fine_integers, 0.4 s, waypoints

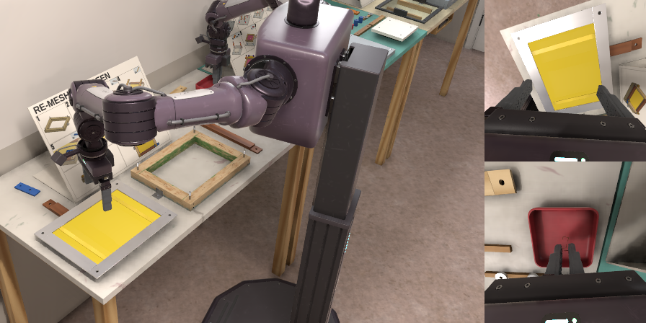R 481 -569 42, 0 0 -100, -13 -99 0, 10. L 451 304 167, 0 0 -100, 81 -59 0, 110. Base. Camera -221 1226 1131, 24 -76 -61, -93 -35 7
48137,-56901,4213,-31317,2062,-8,1029,45079,30364,16678,-27966,-14283,-41,11000,0,0,0

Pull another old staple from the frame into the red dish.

48097,-56806,4357,-31316,2072,26,2229,45097,30387,16650,-27975,-14284,-9,11000,-1,4,2
